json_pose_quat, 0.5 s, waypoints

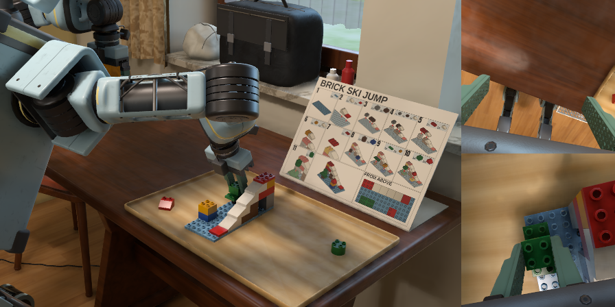R 475 -374 58, 37 -2 -93, -6 -100 0, 31. L 431 32 245, 0 0 -100, 0 -100 0, 110. Base. Camera -590 -1144 711, 74 55 -39, 60 -80 2
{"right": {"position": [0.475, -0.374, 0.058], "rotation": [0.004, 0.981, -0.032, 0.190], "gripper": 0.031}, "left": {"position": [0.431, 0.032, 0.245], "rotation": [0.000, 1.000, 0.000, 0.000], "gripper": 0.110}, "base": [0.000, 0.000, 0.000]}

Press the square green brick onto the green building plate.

{"right": {"position": [0.474, -0.375, 0.047], "rotation": [0.005, 0.981, -0.032, 0.189], "gripper": 0.000}, "left": {"position": [0.431, 0.031, 0.245]}}
